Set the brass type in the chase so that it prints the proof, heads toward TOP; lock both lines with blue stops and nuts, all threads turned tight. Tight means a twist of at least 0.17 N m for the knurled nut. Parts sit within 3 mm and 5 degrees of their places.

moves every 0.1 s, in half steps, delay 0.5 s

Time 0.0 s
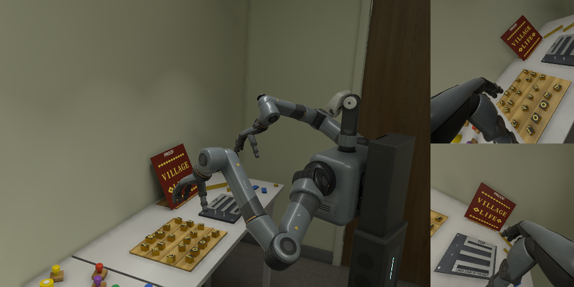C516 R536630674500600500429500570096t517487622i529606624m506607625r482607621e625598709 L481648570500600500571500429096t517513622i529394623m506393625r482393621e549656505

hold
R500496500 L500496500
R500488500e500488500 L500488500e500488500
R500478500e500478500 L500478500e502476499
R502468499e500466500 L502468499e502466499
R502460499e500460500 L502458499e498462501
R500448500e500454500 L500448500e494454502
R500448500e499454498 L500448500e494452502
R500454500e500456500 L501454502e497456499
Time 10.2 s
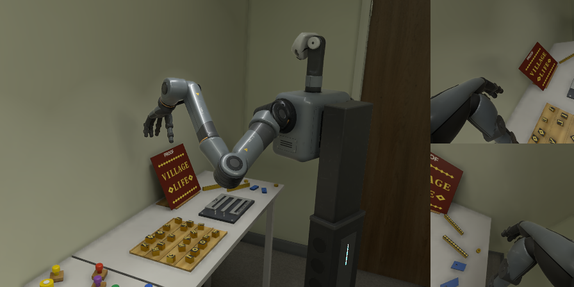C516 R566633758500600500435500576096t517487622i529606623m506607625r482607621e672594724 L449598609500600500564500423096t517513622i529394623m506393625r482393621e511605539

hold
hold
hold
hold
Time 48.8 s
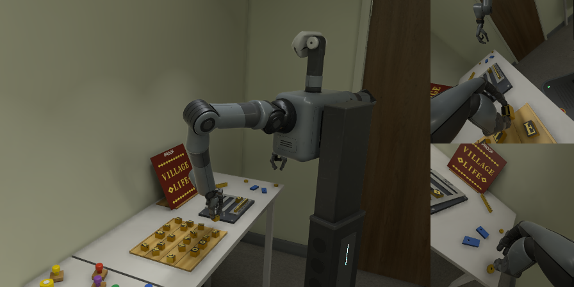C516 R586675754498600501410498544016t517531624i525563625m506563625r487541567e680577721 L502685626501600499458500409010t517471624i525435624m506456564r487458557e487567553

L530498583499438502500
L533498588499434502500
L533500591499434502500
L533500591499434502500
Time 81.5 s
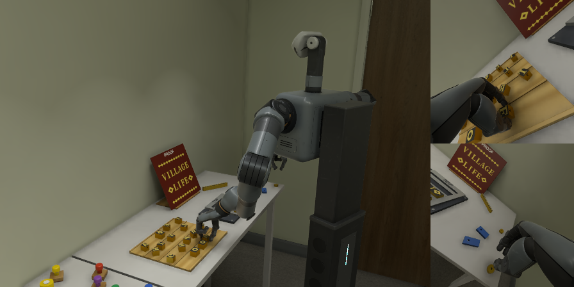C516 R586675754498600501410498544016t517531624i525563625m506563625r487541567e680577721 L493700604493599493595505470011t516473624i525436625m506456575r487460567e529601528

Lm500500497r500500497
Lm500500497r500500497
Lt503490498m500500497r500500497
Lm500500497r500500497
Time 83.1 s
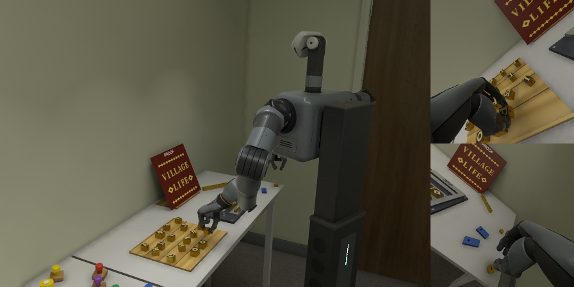C516 R586675754498600501410498544016t517531624i525563625m506563625r487541567e680577721 L495691605493600493595505469007t516471623i525439625m506456564r487458557e527595526

hold
hold
L498502499
L498506499
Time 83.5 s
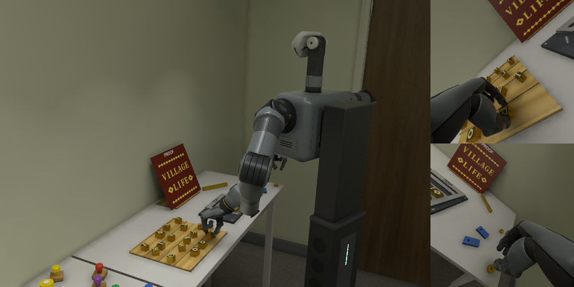C516 R586675754498600501410498544016t517531624i525563625m506563625r487541567e680577721 L498698606493599493595505468007t516471623i525439625m506456564r487458557e529601528

L500508500e495504503
L500508500
L500508500
L500510500
L500498500
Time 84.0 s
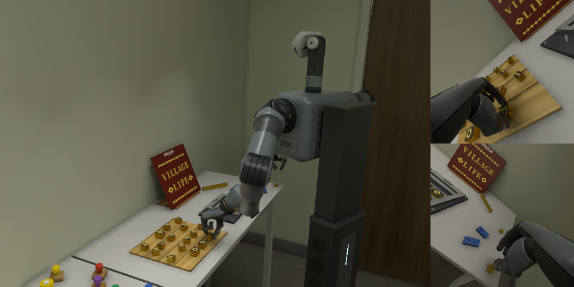C516 R586675754498600501410498544016t517531624i525563625m506563625r487541567e680577721 L498699606493600493595504468007t516471623i525439625m506456564r487458557e530601528

L501498498
hold
hold
hold
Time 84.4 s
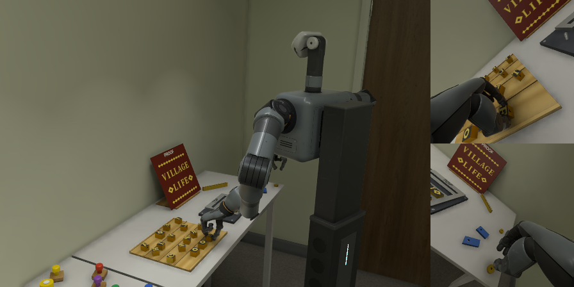C516 R586675754498600501410498544016t517531624i525563625m506563625r487541567e680577721 L497700607493600493595505468007t516471623i525439625m506456564r487458557e529602529

hold
L500500500t502491498i499509497m500499499r500499500
Lt501496499i500504499
Lt500501500i500499500m500501500r500501500
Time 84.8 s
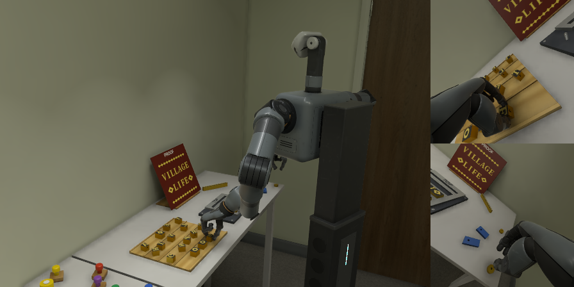C516 R586675754498600501410498544016t517531624i525563625m506563625r487541567e680577721 L497700607493600493595505468007t516471623i525439625m506456564r487458557e529602528

Li500499500m500501501r500501500
Lt500502500i500498500
Lt500502500i500498500
Lt500504500i500496500
Lt501504500i501495500m500500505r500501504
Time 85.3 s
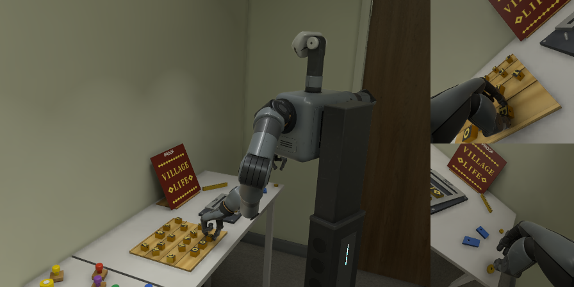C516 R586675754498600501410498544016t517531624i525563625m506563625r487541567e680577721 L498700607493600493595505468009t516472623i525438625m506455563r486457556e529602528

Lt501502500m500500506r500501505
Lm500499507r500500507
Lm500500506r500501506
Lm500500505r500501505
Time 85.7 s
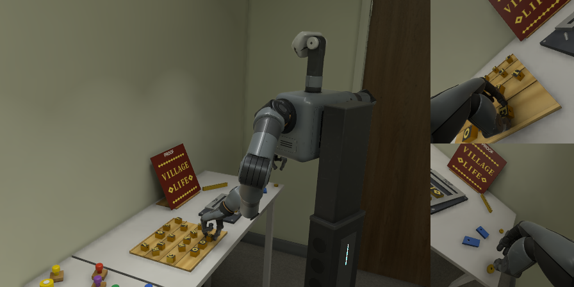C516 R586675754498600501410498544016t517531624i525563625m506563625r487541567e680577721 L498700607493600493595504468011t516474623i525436625m506456564r487458557e529602528

hold
hold
L500484500
L500468500
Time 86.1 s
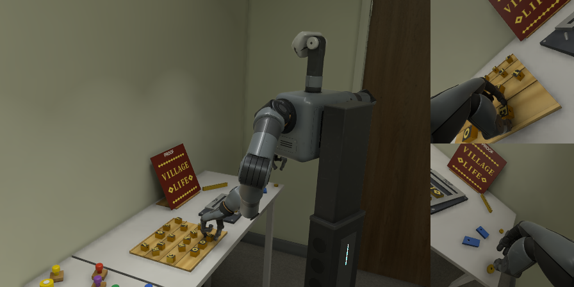C516 R586675754498600501410498544016t517531624i525563625m506563625r487541567e680577721 L498700607493600493595504468017t516477623i525431625m506456571r487459562e529602528

L500454497505500497500
L497446497508500494500
L498452499511500493500e483444489
L498464499511500493500e488450490
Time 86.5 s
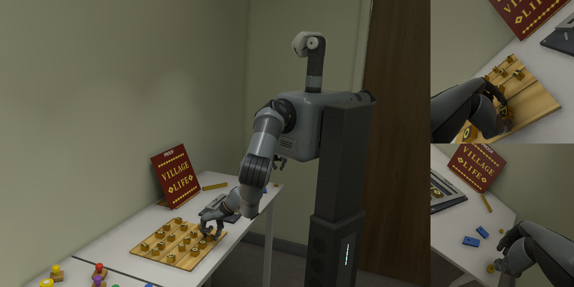C516 R586675754498600501410498544016t517531624i525563625m506563625r487541567e680577721 L498700607493600493595504468016t516476623i525431625m506456575r487460566e529602528

L498480499
hold
hold
hold
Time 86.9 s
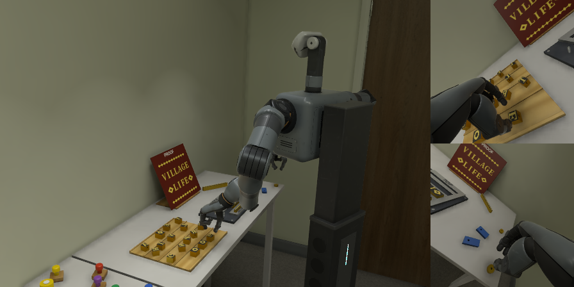C516 R586675754498600501410498544016t517531624i525563625m506563625r487541567e680577721 L497690606496600497595503468016t517476623i525431625m506456575r487460566e528594526

hold
L500500500500490500500t500503500i500497500
L500500500500478500500
L503498500500462500500
L503496500502448501500e541564511
L504498501502440501500
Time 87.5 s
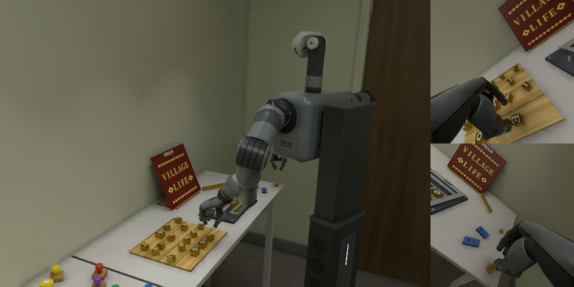C516 R586675754498600501410498544016t517531624i525563625m506563625r487541567e680577721 L497686606498600501595502468016t517476623i525431625m506456575r487460566e526587524

L503498503500438500500
L503498503498436499500e547586537
L503498503500436500500
L503500503499436502500
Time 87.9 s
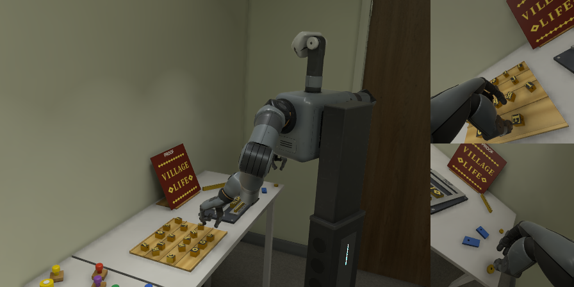C516 R586675754498600501410498544016t517531624i525563625m506563625r487541567e680577721 L497686606498600501599502484020t516479623i526429625m506456575r487460566e530593525

L502502501499436502500
L502504501498436499500e531570565
L502504501498438499500
L500504500499440502500
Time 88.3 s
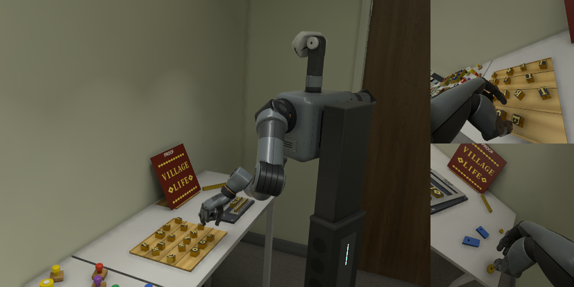C516 R586675754498600501410498544016t517531624i525563625m506563625r487541567e680577721 L498685607497600500595502530021t516479623i526428625m506456575r487460566e541610530

L500504500499446502500
L500506500498462499500
L500510500498480499500e519518534
L498508499499492502500
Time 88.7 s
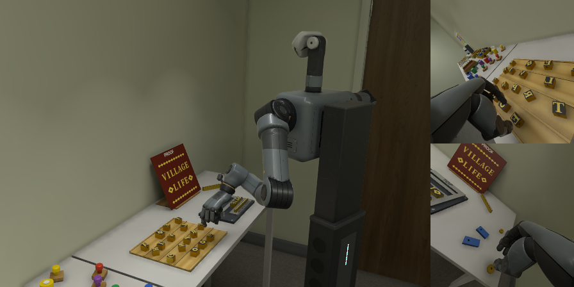C516 R586675754498600501410498544016t517531624i525563625m506563625r487541567e680577721 L498686607497600499571503571021t516479623i526428625m506456575r487460566e550627543

hold
L500500500500500500500
hold
L500502500
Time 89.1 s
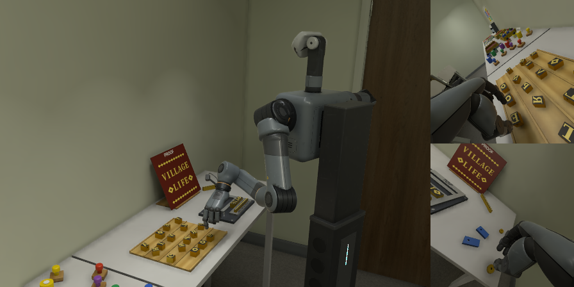C516 R586675754498600501410498544016t517531624i525563625m506563625r487541567e680577721 L498687607498600497539503592021t516479623i526428625m506456575r487460566e555636556

L500516500e514502509
L500530500e526504516
L501538498e518504513
L501540498501502498500
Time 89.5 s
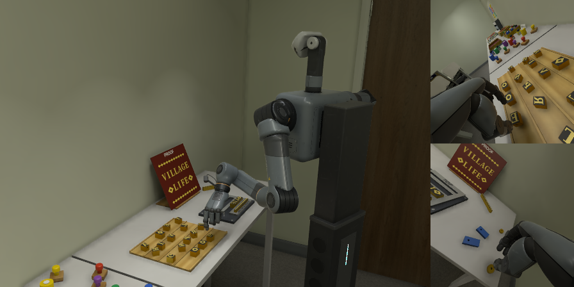C516 R586675754498600501410498544016t517531624i525563625m506563625r487541567e680577721 L498688607498600497536504593021t516479623i526428625m506456575r487460566e557637558

L500534500
L498524499
hold
L500502500
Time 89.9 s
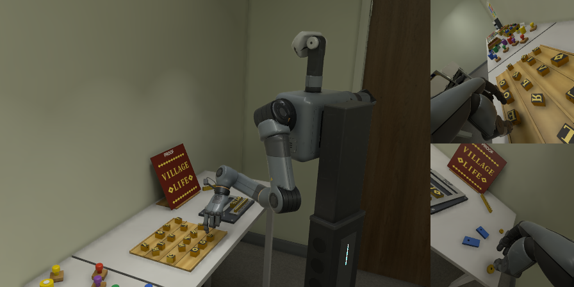C516 R586675754498600501410498544016t517531624i525563625m506563625r487541567e680577721 L498692607498600497536504593021t516479623i526428625m506456575r487460566e560638560

hold
Lt500495500i499505500
hold
Lt500495500i499505500
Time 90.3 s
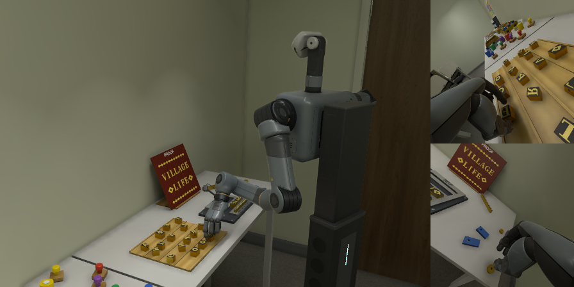C516 R586675754498600501410498544016t517531624i525563625m506563625r487541567e680577721 L498698607499600497537503593021t516479623i526428625m506456575r487460566e560638561

Lt500496500i499505500
Lt500497500i499505500
Lt500497500i500501500
Lt501499500i500503499
Lt501494499i499506498m500500498r500500499
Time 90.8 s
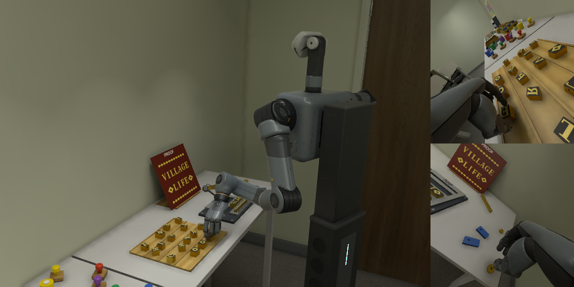C516 R586675754498600501410498544016t517531624i525563625m506563625r487541567e680577721 L498698607499600497537503593015t516475623i525433625m506456575r487460566e560638561

Lt501491498i499511497m500500497r500500497
Lt501490498
Lt501490498i499511497m500500497r500500497
Lt502489498m500500497r500500497
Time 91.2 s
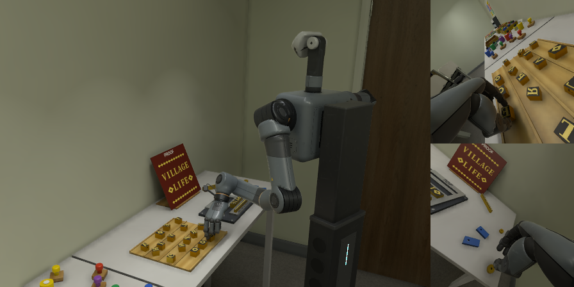C516 R586675754498600501410498544016t517531624i525563625m506563625r487541567e680577721 L498698607499600497537503593012t516474624i525435625m506456575r487460566e560638561

Lm500500497
Lm500500497r500500497
hold
L500494500m500500497r500499497
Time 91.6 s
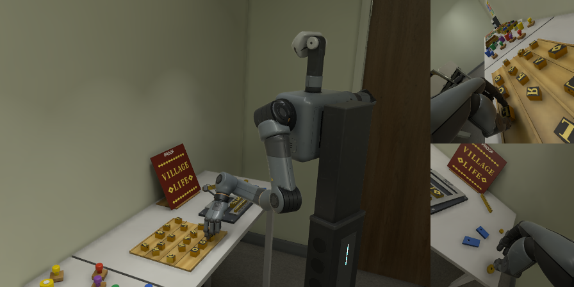C516 R586675754498600501410498544016t517531624i525563625m506563625r487541567e680577721 L498698607499600497537503593010t516473623i525436625m506456572r487460564e560638561

L500480500
L502458507500506500500m500500497r500499498
L507436519500520500500
L515440544503536500500e505498497
L525462576504546498500m500499499r500499499e498506509
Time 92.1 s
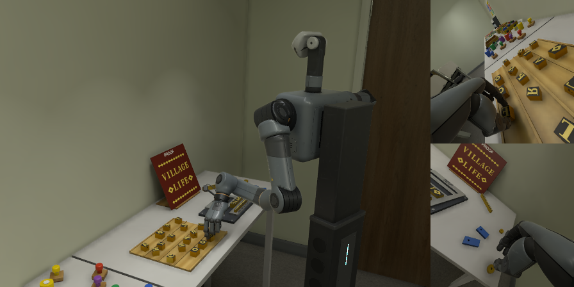C516 R586675754498600501410498544016t517531624i525563625m506563625r487541567e680577721 L498698607499600497537503593010t516472624i525436625m506456568r487460560e560638561

L530484598503552497500e492512522
L531496607503556497500e490514531
L531502607504556495500
L532502605502556494500
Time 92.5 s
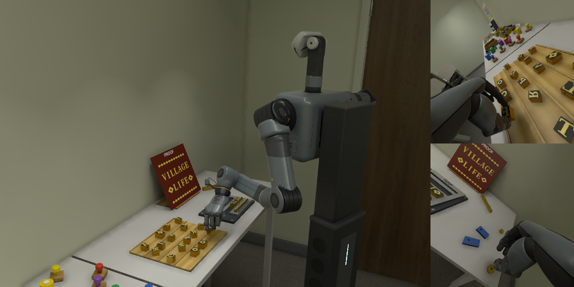C516 R586675754498600501410498544016t517531624i525563625m506563625r487541567e680577721 L499690609498600498543503590010t516472624i525436625m506456565r487459558e560637560

L532500605502556494500
L531502607504556495500
L531502607502556494500e454516542
L531500607501556496500e453514550
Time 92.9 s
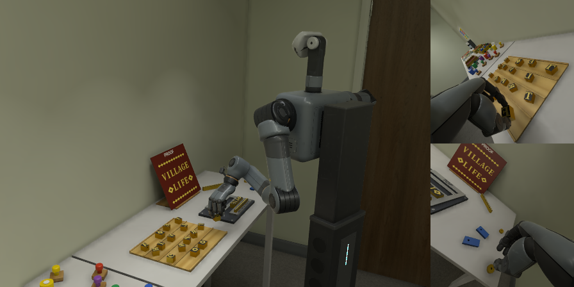C516 R586675754498600501410498544016t517531624i525563625m506563625r487541567e680577721 L505685628500600500573500568011t516472624i525436625m506455564r487458557e559639564

L530504604501554496500e459512552
L530510598502550494500e463508550
L524518575501540496500t503490497r500499500
L512526544501526496500
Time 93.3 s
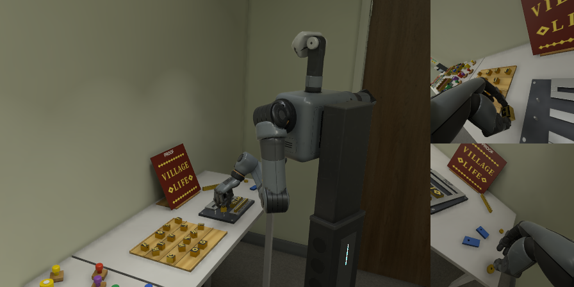C516 R586675754498600501410498544016t517531624i525563625m506563625r487541567e680577721 L512685651503600500595497532011t516472624i525436625m506455564r487458557e552643572

L506524518501514496500
hold
L500502500
hold
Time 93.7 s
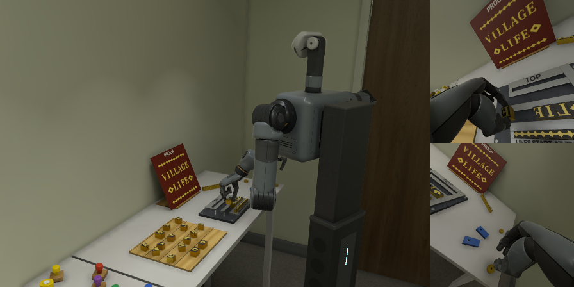C516 R586675754498600501410498544016t517531624i525563625m506563625r487541567e680577721 L519687673506600498600494493011t516472624i525436625m506455564r487458557e543646583

hold
L500500500502500501500
L498504499502502501500
L498510499
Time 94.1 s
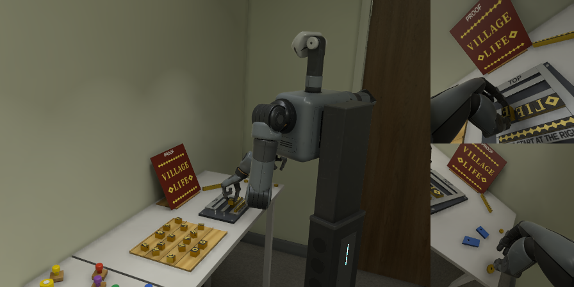C516 R586675754498600501410498544016t517531624i525563625m506563625r487541567e680577721 L521691679508600497598492480011t516473623i525436625m506455564r486457557e540646586

L500512500
L500510500
L500510500
L502510501
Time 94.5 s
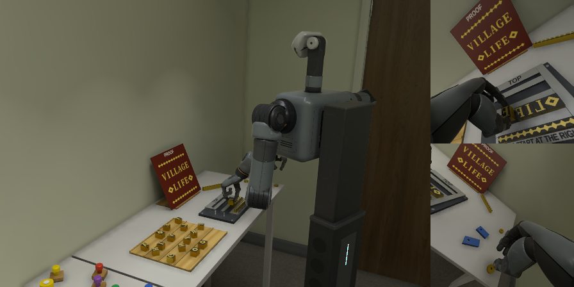C516 R586675754498600501410498544016t517531624i525563625m506563625r487541567e680577721 L521691679507600498598492480011t516473623i525436625m506455564r486457557e540646585

L500508503
L499506504502500501500
L500508503503500505500
L503510500505500509500
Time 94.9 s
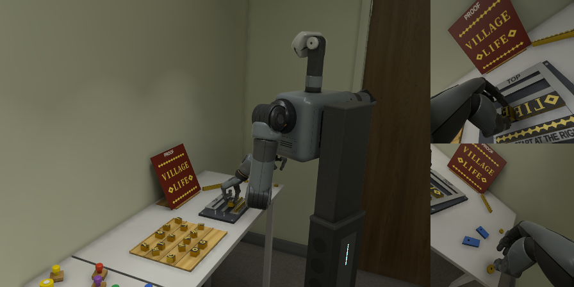C516 R586675754498600501410498544016t517531624i525563625m506563625r487541567e680577721 L521694679508600498597492479011t516473623i525436625m506455564r486457557e540646585

L503510500507500511500
L503510500507500511500
L503508500504500508500
L502504501502500504500
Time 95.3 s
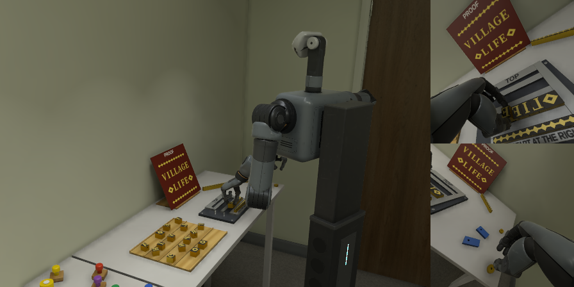C516 R586675754498600501410498544016t517531624i525563625m506563625r487541567e680577721 L521695680507600498598493479011t516473623i525437625m506455564r486457557e540646585

hold
hold
L500500500
hold
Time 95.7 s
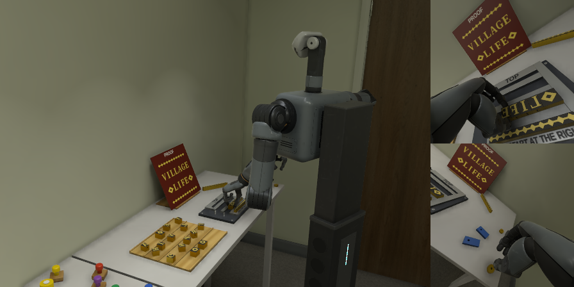C516 R586674754498600501410498544016t517531624i525563625m506563625r487541567e680577721 L521697680499600502598501479011t516474623i525437625m506455564r486457557e540646584

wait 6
Lt503491498i499507498
Lt501497499i500503499
Lt500501500i500499500
Lt500501500i500499500
Lt500502500i500498500
Lt500502500i500498500
Lt500503500i500498500
Li500498500
hold
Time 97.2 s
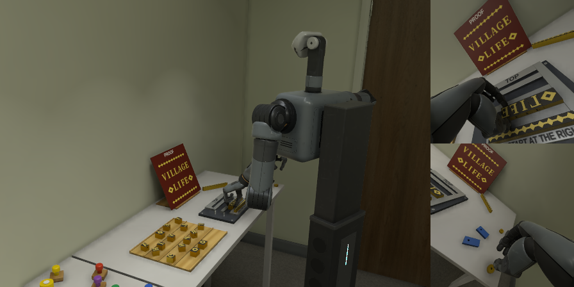C516 R586675754498600501410498544016t517531624i525563625m506563625r487541567e680577721 L521698680498600503598502479013t515475623i525436625m506455564r486457557e540646583

Lt501503500
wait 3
L500484500t500503501
L495466496500498500500
L480450480500486500500t499500500i500499500m500501502r500501502
L460446461500472500500t501500500i500496500m500500506r500501505
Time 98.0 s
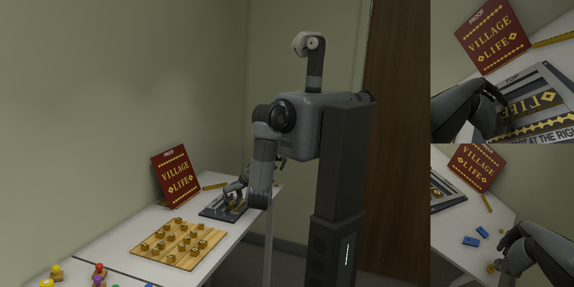C516 R586675754498600501410498544016t517531624i525563625m506563625r487541567e680577721 L521698680498600503598502479017t516477623i525433625m506455564r486457557e540646583

L440462444499462502500t500499500m500502507r500501505
L426484433499458502500t501500500m500501507r500501505e504496480
L420496428499456502500m500500505r500501505e502496478
L421498426500454500500i500499500m500499504r500501504e504496483
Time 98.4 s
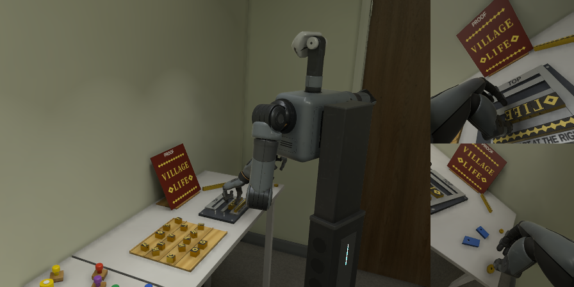C516 R586675754498600501410498544016t517531624i525563625m506563625r487541567e680577721 L520693679498600503598502481020t516480624i525433625m506455564r486457557e541646583

L421496426500454500500r500501503
L420496428499454502500
L421498429499454502500
L420498428497454500500e492502506
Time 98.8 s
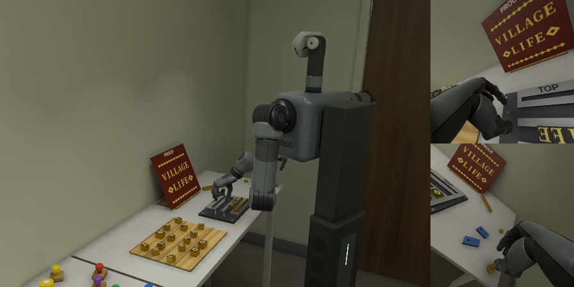C516 R586675754498600501410498544016t517531624i525563625m506563625r487541567e680577721 L507686667497600502600503509020t517479624i526429625m506457572r487459563e543645579

L420498428497454500500e485502508
L420496428499454502500e481502513
L421496429499454502500
L421496429499456502500
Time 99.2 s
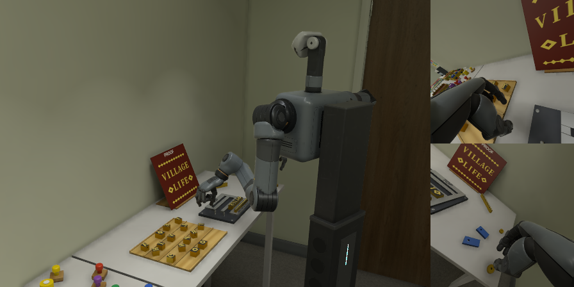C516 R586675754498600501410498544016t517531624i525563625m506563625r487541567e680577721 L489685651497600501591503542021t517479623i526428625m506456575r487460566e544645576

L421496429499456502500
L421498429498456499500e458498522
L426502433498458499500e452494523
L432506441499462502500e456494521
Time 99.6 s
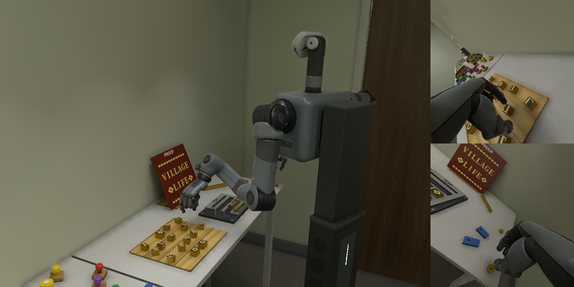C516 R586675754498600501410498544016t517531624i525563625m506563625r487541567e680577721 L472685635496600499571503570021t517479623i526428625m506456575r487460566e542645578

L452514457499472502500e469494516
L475518477499484502500
L492512491
hold
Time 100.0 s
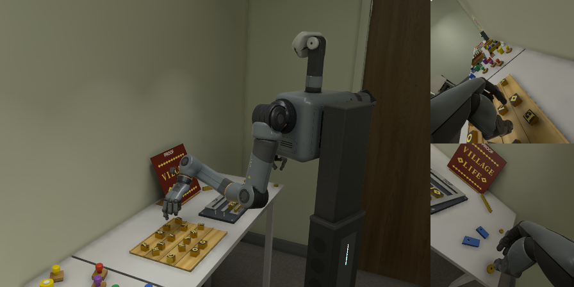C516 R586675754498600501410498544016t517531624i525563625m506563625r487541567e680577721 L455684619498600498544503590021t517479623i526428625m506456575r487460566e535645583

L500500500500500500500
hold
L500502500
L502516501
